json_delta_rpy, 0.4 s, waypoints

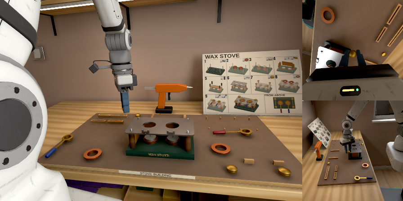R 515 85 122, 0 1 -100, 81 58 0, 24. Base. Camera -13 -204 329, 90 33 -30, 32 -94 -6

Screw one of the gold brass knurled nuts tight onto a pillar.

{"arm": {"position": {"x": -6.1, "y": -41.7, "z": -1.4}, "rotation": {"roll": -0.2, "pitch": -0.1, "yaw": 37.9}, "grip": 0.00}, "base": {"forward": -0.1, "left": 0.0, "turn_left": 0.0}}
